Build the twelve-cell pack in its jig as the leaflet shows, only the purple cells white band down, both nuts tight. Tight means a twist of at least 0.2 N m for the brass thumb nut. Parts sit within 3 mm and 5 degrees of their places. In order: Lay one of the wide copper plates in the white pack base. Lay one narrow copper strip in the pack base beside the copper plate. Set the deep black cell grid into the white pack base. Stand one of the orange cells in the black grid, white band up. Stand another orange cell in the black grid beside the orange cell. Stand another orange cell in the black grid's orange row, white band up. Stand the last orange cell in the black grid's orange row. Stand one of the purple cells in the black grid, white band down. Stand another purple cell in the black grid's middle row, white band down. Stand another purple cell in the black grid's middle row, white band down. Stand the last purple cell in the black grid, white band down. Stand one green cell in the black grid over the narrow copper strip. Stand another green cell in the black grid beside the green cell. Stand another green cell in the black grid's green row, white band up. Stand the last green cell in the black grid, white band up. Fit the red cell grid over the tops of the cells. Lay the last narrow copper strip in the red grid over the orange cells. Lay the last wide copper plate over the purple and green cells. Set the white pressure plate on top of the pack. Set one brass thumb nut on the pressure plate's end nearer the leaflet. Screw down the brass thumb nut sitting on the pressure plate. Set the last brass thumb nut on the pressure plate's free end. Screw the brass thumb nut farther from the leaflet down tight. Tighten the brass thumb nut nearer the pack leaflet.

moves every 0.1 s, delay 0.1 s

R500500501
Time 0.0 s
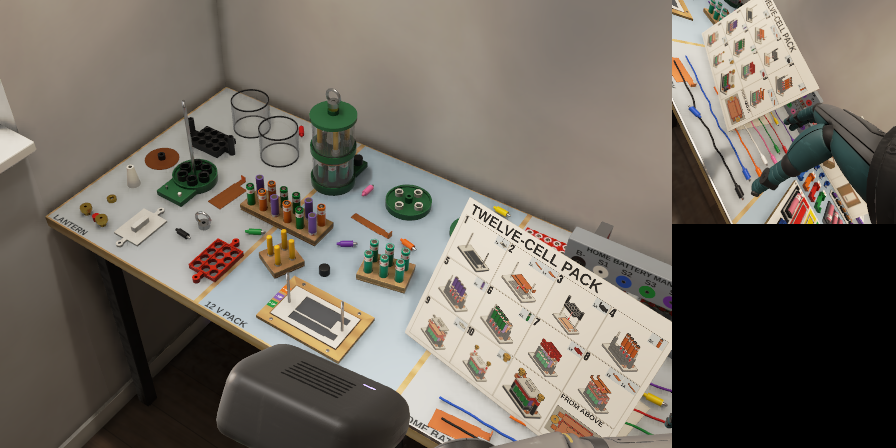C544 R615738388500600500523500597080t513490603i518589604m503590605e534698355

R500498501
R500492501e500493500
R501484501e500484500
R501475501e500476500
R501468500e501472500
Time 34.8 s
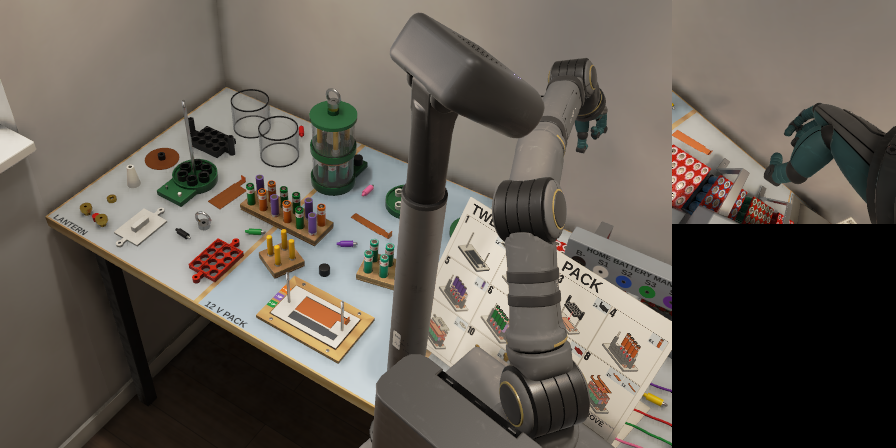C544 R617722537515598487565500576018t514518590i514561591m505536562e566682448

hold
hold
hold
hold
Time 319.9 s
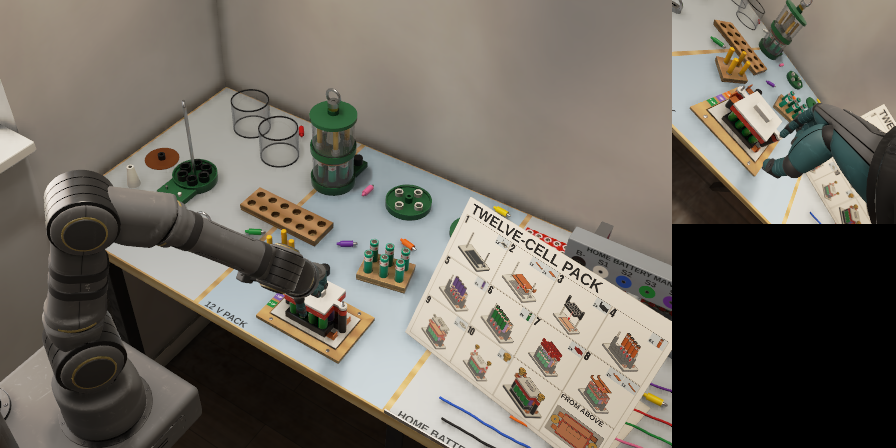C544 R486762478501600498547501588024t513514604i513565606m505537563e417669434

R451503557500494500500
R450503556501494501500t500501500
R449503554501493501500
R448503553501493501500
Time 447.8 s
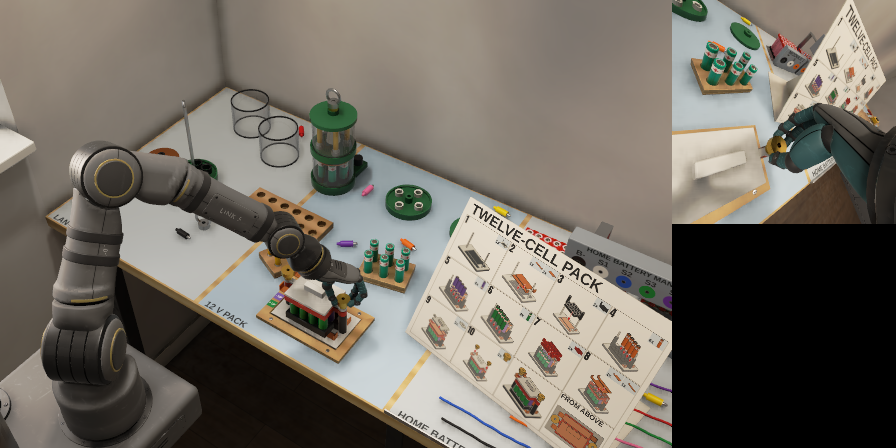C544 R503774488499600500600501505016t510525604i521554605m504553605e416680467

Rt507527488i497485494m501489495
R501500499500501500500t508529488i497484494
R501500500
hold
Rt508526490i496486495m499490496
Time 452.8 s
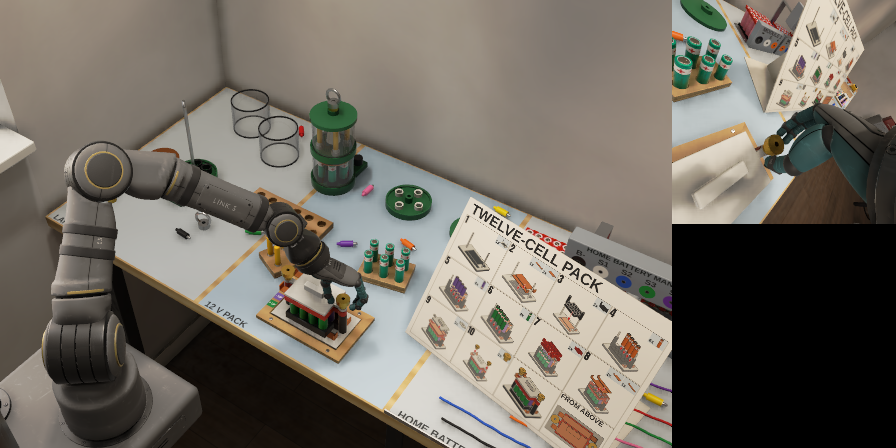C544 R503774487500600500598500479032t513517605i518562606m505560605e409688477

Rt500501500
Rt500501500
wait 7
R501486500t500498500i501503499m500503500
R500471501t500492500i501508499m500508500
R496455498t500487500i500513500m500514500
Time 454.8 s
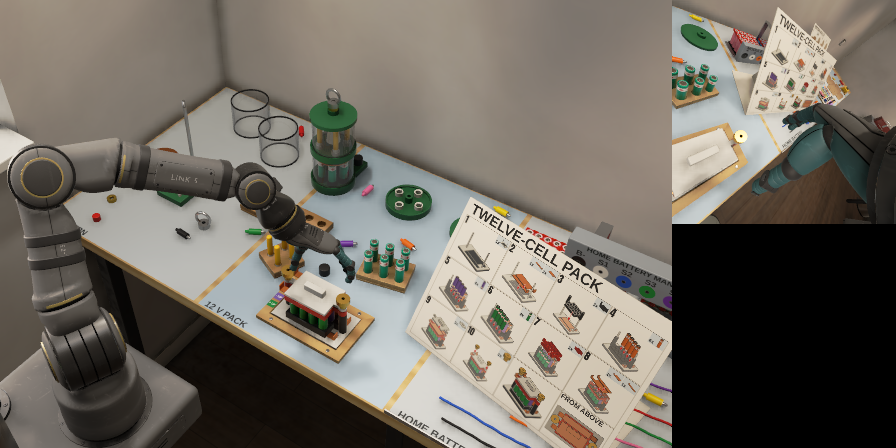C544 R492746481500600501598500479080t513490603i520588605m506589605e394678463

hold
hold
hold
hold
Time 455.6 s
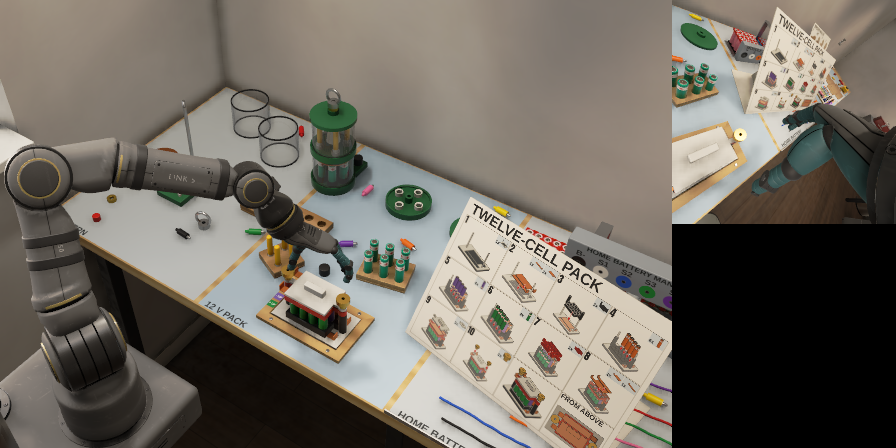C544 R492746481500600500598500479080t513490603i520588605m506589605e393678463

done
